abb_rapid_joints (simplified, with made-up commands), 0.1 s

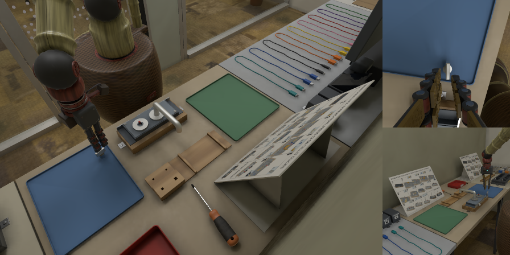R joints 49 -24 87 63 -2 57 43, 339 -364 906, -5 1 -100, -100 0 5, 17. Torso joints 191. Base. Camera 826 -517 1479, -39 50 -77, 80 60 -1
MoveAbsJ [48.5,-24.3,87.2,62.5,-2.3,56.8,43.0], v10, fine, tool0;
g_MoveTo 16.7;
Set_torso [191.1];
Set_base [0.0,0.0,0.0];

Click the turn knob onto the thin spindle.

MoveAbsJ [50.2,-25.1,88.9,63.5,-0.4,52.5,42.7], v150, fine, tool0;
Set_base [-0.1,0.0,0.0];
